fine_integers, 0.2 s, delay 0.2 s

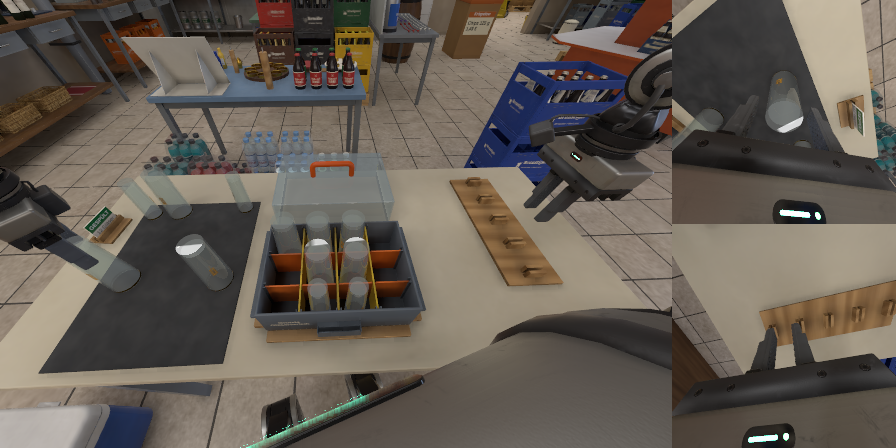R 257 -453 172, 1 0 -100, 96 -28 1, 22. L 465 337 125, 0 0 -100, 83 55 0, 68. Base. Head -19 50. Camera 113 -25 459, 60 -20 -77, -32 -95 0
25656,-45280,17195,25106,18848,94,2216,46538,33734,12523,-14865,-27652,-30,6830,0,0,0,-3268,8788

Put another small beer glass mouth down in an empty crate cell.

25651,-45286,17181,25106,18848,94,2216,46490,33753,12176,-14866,-27652,-30,3430,-2,-4,0,-3267,8787
